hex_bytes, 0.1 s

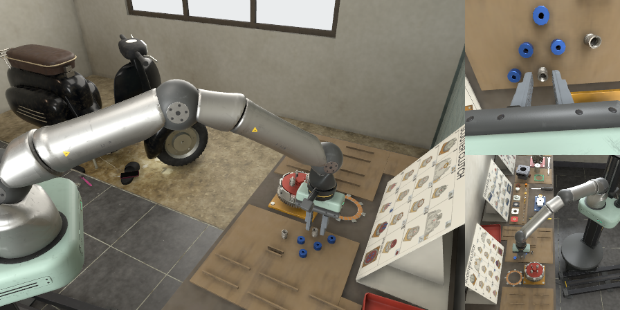R 201 691 674, 0 100 0, -87 0 49, 28. Base. Camera 1506, -2 56 83, 100 3 0

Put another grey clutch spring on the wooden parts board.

7E282273980281B8AABEA800800800
